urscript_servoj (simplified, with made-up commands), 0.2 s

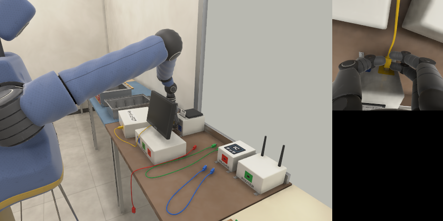R joints 110 -2 -127 79 -55 24 79, 843 143 41, 3 1 -100, -7 100 1, 7, tips 0 -15 158, 15 13 159, -15 16 160. Torso joints 637. Base. Camera 159 -929 658, 48 80 -37, 86 -52 0
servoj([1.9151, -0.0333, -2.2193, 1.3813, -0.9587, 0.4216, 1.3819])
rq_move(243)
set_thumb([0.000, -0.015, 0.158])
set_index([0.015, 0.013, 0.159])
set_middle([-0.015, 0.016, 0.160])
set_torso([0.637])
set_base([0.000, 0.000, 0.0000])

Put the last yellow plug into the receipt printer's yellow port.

servoj([1.9125, -0.0369, -2.2231, 1.3626, -0.9594, 0.4293, 1.3697])
rq_move(255)
set_thumb([0.000, 0.009, 0.140])
set_index([0.015, -0.006, 0.147])
set_middle([-0.015, -0.006, 0.147])
set_base([0.000, 0.000, 0.0006])
